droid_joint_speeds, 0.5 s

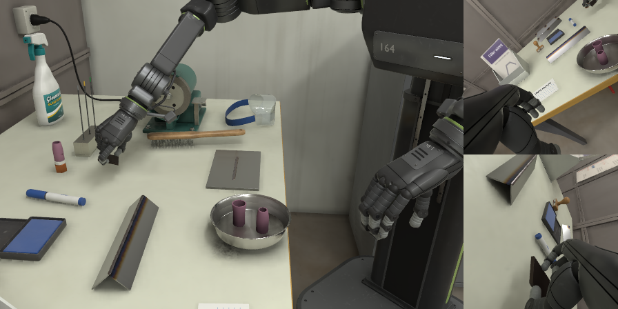R joints 86 59 -122 77 -129 18 -160, 602 -435 49, 19 -38 -91, 89 46 0, 15, tips 14 20 91, 14 58 92, 5 38 53, -9 36 47, -18 35 43. L joints 92 64 -106 120 62 -44 35, 488 191 161, 0 0 -100, -85 53 0, 49, tips 13 -8 105, 18 -70 105, 3 -70 105, -10 -71 102, -23 -73 92. Torso joints 671. Camera 955 409 479, -59 -69 -43, -76 65 1

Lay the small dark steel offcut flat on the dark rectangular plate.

[-0.13, 0.34, 0.19, 0.94, -0.56, 0.43, 0.38, 0.99, 0.000, 0.000, 0.000, 0.000, 0.000, 0.000, 0.000, 0.000, 0.000, 0.000, 0.000, 0.000, 0.000, 0.000, 0.000, 0.00, 0.00, 0.00, -0.01, 0.00, 0.00, 0.00, 0.39, 0.000, 0.000, 0.000, 0.000, 0.000, 0.000, 0.000, 0.000, 0.000, 0.000, 0.000, 0.000, 0.000, 0.000, 0.000, 0.000]
